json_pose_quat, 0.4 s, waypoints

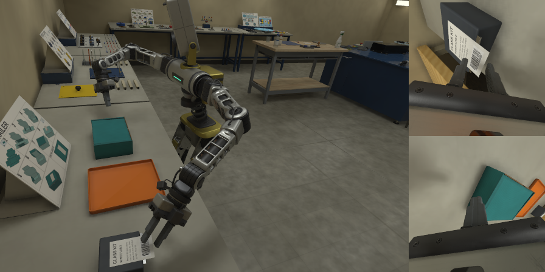R 408 -226 124, 0 50 -87, -50 75 43, 0. L 532 660 91, 68 17 -72, -74 20 -65, 36. Base. Camera 708 1100 708, -51 -70 -50, -83 54 9
{"right": {"position": [0.408, -0.226, 0.124], "rotation": [0.068, -0.251, 0.933, 0.248], "gripper": 0.000}, "left": {"position": [0.532, 0.660, 0.091], "rotation": [0.335, -0.607, 0.700, -0.170], "gripper": 0.036}, "base": [0.000, 0.000, 0.000]}

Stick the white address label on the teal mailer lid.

{"left": {"position": [0.537, 0.660, 0.087], "rotation": [0.336, -0.607, 0.700, -0.170]}}
